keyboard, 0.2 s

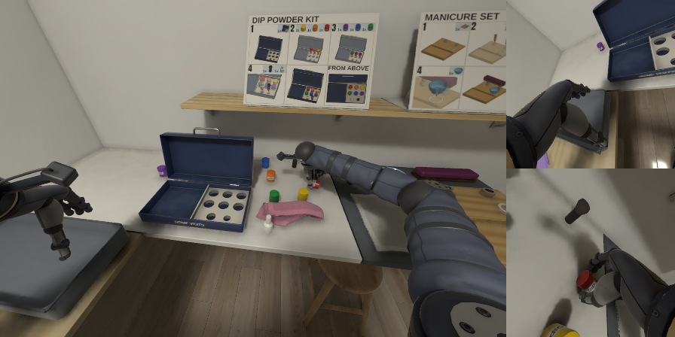R 256 474 601, 23 97 -8, 46 -4 88, 49, tips 14 15 125, 24 78 126, 7 79 126, -10 41 65, -21 39 60. L -365 305 233, 0 100 0, 40 0 -91, 96, tips 15 12 123, 21 -106 124, 4 -106 125, -13 -107 122, -28 -104 102. Base. Head -24 34. Camera 499, 0 56 83, 100 0 0

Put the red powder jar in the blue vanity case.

R> a2 f1 w1 k4 e1 l6
